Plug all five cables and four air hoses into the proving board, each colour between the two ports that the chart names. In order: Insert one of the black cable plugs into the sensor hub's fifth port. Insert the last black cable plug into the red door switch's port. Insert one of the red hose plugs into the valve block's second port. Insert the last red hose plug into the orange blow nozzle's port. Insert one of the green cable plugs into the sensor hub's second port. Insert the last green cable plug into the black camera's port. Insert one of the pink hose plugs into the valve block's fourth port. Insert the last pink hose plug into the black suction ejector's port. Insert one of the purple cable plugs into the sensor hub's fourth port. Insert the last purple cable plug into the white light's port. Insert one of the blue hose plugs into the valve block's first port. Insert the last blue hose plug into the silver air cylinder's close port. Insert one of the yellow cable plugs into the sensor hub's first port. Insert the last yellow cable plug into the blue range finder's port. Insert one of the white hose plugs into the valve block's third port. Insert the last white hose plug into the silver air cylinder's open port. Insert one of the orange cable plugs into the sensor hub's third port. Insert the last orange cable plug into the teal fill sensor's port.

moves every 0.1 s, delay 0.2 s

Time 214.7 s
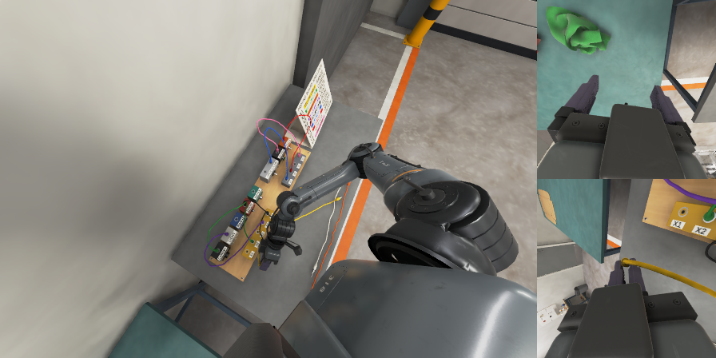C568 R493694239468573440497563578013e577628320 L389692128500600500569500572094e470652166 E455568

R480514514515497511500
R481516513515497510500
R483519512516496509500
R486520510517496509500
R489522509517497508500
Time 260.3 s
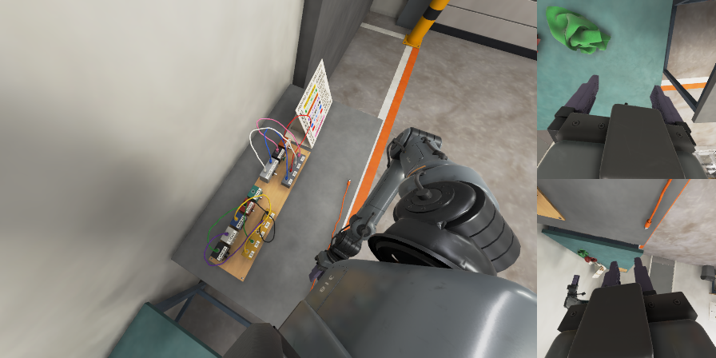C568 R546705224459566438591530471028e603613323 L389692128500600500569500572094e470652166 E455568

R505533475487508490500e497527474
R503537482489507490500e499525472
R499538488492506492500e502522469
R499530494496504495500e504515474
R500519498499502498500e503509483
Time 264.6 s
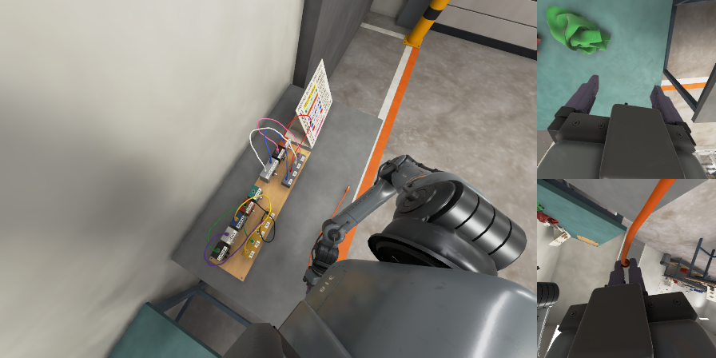C568 R539702208478552418587549508013e602627310 L389692128500600500569500572094e470652166 E455568

R482486522507491514500
R480489523508492514500
R479492524509493514500
R479495525509493514500
R478497526510494514500
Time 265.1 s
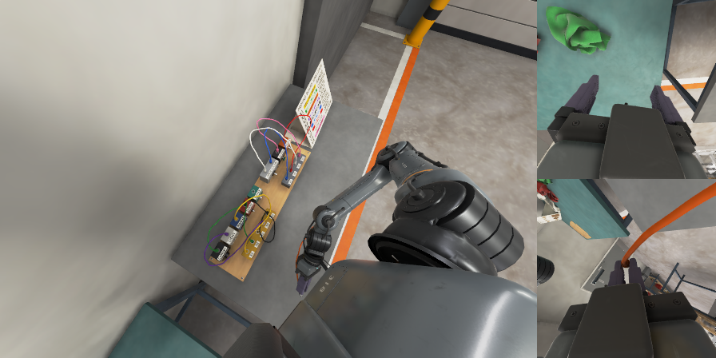C568 R528693221477558422565569532013e597621319 L389692128500600500569500572094e470652166 E455568

R478498526510495513500
R478499526511495513500
R477501527512495513500
R478502527513495512500
R478503527514496512500
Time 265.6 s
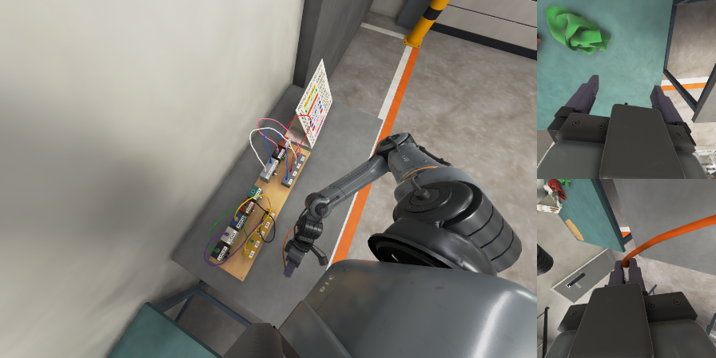C568 R515691236469565431540575553013e595618323 L389692128500600500569500572094e470652166 E455568

R478504526514497511500e494496506
R479505525514496510500
R478506526515496510500
R479508526515497509500
R481510525516497508500
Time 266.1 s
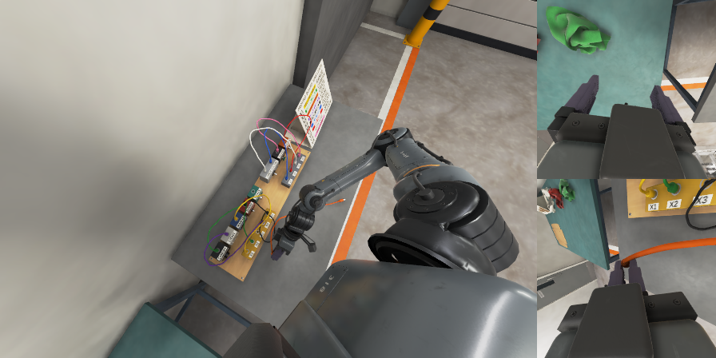C568 R504693249460573445521566572013e592617326 L389692128500600500569500572094e470652166 E455568

R481511524517497508500
R482513522517497507500
R484516521517497506500
R486519519517497506500
R488521517517498505500
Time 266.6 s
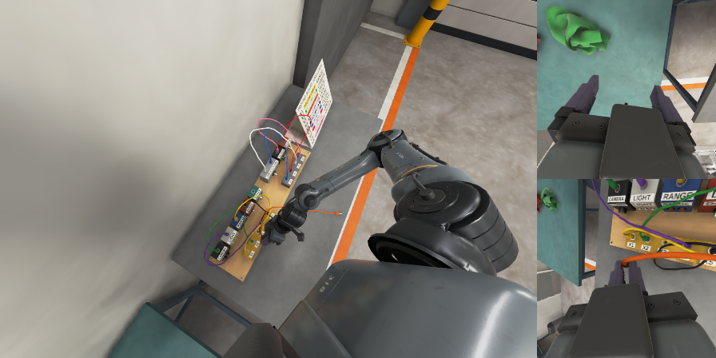C568 R493699262450580466507543590013e589619325 L389692128500600500569500572094e470652166 E455568

R490523515518498504500
R492525512518497503500e491513491
R495530509515497503500e489514489
R496533507512498502500e489516487
R499528503
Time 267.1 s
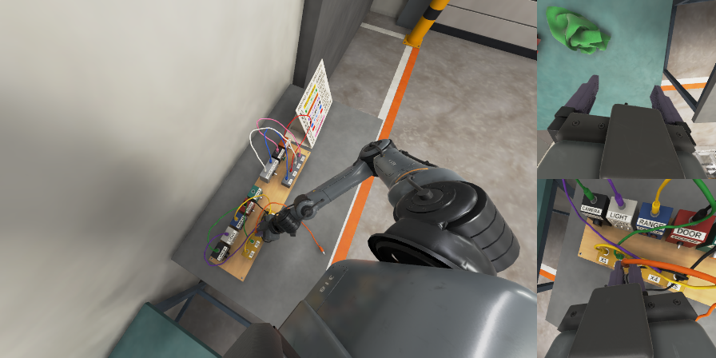C568 R486713272444582492498508600013e584627319 L389692128500600500569500572094e470651166 E455568

R500519501502500500500
R502510501
hold
hold
hold
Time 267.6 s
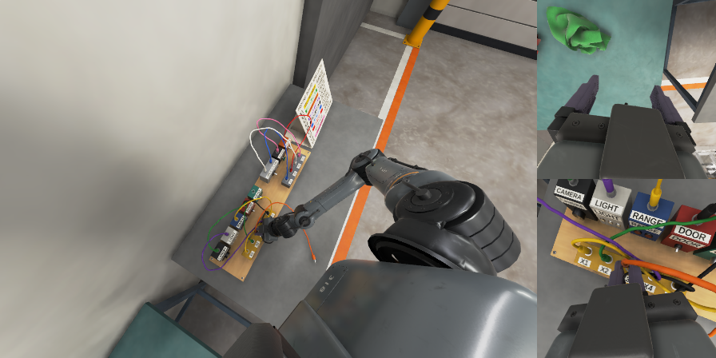C568 R485724273442582498496500600013e582631316 L389692128500600500569500572094e470652166 E455568

hold
hold
hold
hold
hold
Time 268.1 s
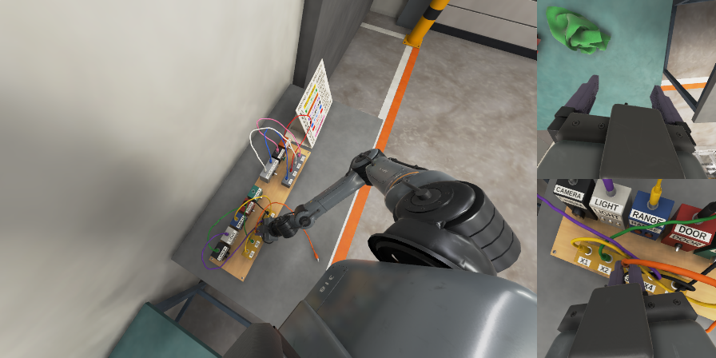C568 R485724273443582498496500600013e582631316 L389692128500600500569500572094e470652166 E455568

hold
hold
hold
hold
hold
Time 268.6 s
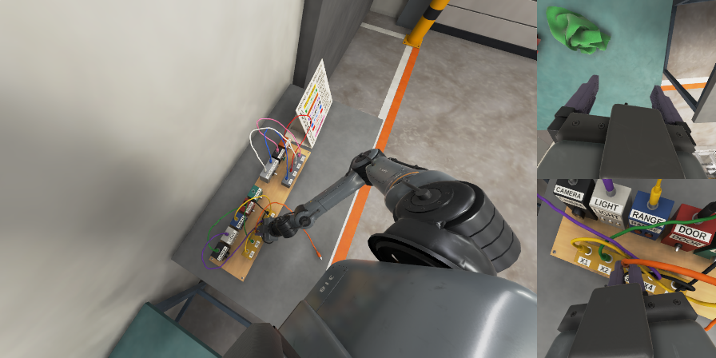C568 R485724273443582498496500600013e582631316 L389692128500600500569500572094e470652166 E455568

hold
hold
hold
hold
hold
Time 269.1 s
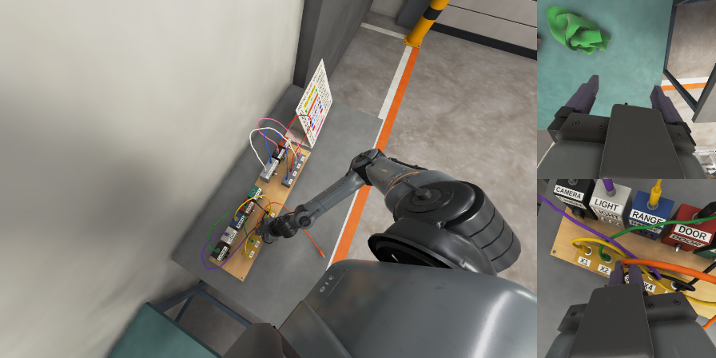C568 R485724273443582498496500600013e582631316 L389692128500600500569500572094e470652166 E455568

hold
hold
hold
hold
R498507500
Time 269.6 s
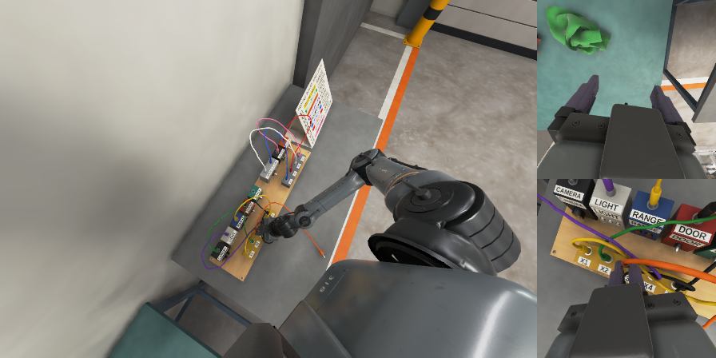C568 R485724273443582498496500600013e582631316 L389692128500600500569500572094e470652166 E455568

R497512500
R499509500
R502504501
R506502502
R508501503
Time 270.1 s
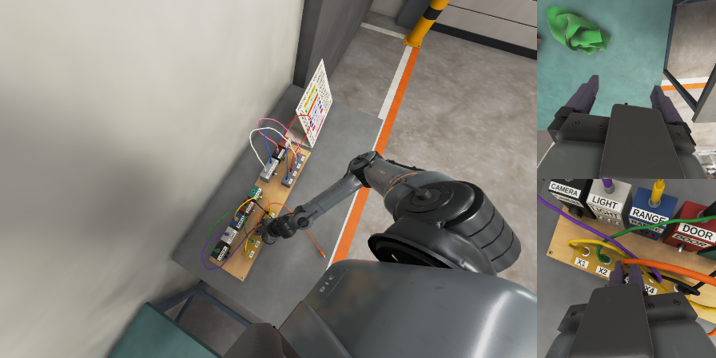C568 R484727273442582498496500600013e580632315 L389692128500600500569500572094e470652166 E455568

R506502502
R503503502
R502503501
R502504501
R502506501
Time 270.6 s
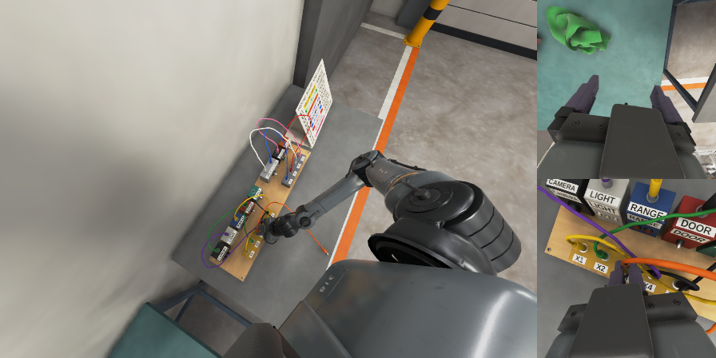C568 R486727274442582497496500600013e582632315 L389692128500600500569500572094e470652166 E455568

R503507500
R502506500
R502505500
hold
hold
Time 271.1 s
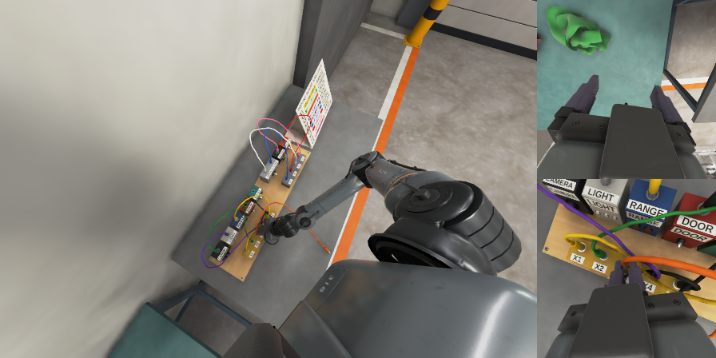C568 R487729274442581498496500600013e582632314 L389692128500600500569500572094e470652166 E455568

hold
hold
R503507500500501497500
R504510500
R505512499500500497500
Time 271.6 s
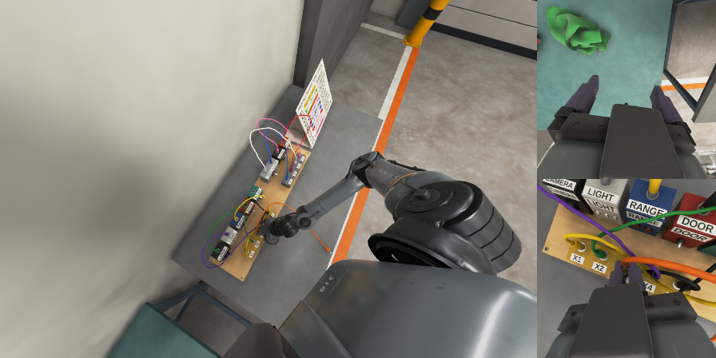C568 R487729274442581498496500600013e582632314 L389692128500600500569500572094e470652166 E455568

R506513499
hold
R505508500
R503504500500500498500
R501501500500500500500
